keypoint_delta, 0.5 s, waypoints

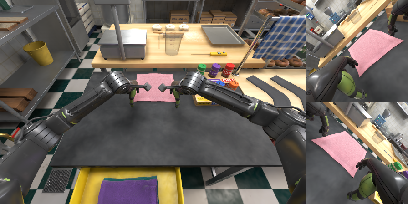R 112 498 441, 1 100 1, -12 0 99, 81, tips 15 -1 124, 24 95 126, 7 95 125, -10 40 66, -21 39 60. L -97 497 446, -1 100 1, -12 1 -99, 81, tips 15 2 124, 24 -95 125, 7 -95 125, -10 -40 66, -21 -39 60. Base. Head 0 50. Camera 1409, 0 77 64, 100 0 0

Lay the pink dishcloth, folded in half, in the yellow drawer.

R500515651498500501499499501t500501500i500500500m500500500r500500500l500500500 L508513653500501497501499506t500500500i500500500m500500500r500500500l500500500 B500500500
